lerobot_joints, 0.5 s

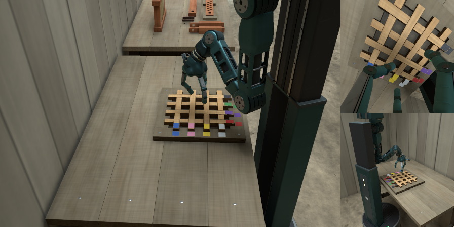R joints 76 -10 140 32 -102 139, 192 -215 128, -2 -1 -100, -94 34 1, 94, tips 0 -14 152, 66 38 153, -66 38 153. Torso joints 761. Base. Camera 574 900 890, -19 -78 -60, -96 26 -4
{"j1.pos": 75.6, "j2.pos": -10.4, "j3.pos": 140.1, "j4.pos": 32.1, "j5.pos": -102.4, "j6.pos": 138.8, "grip.pos": 64, "thumb_x.pos": 0.0, "thumb_y.pos": -13.8, "thumb_z.pos": 152.3, "index_x.pos": 65.8, "index_y.pos": 38.0, "index_z.pos": 153.1, "middle_x.pos": -66.3, "middle_y.pos": 38.3, "middle_z.pos": 153.0, "t1.pos": 761.1, "forward.pos": 0.0, "left.pos": 0.0, "turn_left.pos": 0.0}

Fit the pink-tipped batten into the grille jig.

{"j1.pos": 75.9, "j2.pos": -9.5, "j3.pos": 142.5, "j4.pos": 32.7, "j5.pos": -105.6, "j6.pos": 140.6, "grip.pos": 64, "thumb_x.pos": 0.0, "thumb_y.pos": -13.8, "thumb_z.pos": 152.3, "index_x.pos": 65.4, "index_y.pos": 37.9, "index_z.pos": 153.2, "middle_x.pos": -66.4, "middle_y.pos": 38.9, "middle_z.pos": 152.9, "t1.pos": 761.0, "forward.pos": 0.0, "left.pos": 0.0, "turn_left.pos": 0.0}
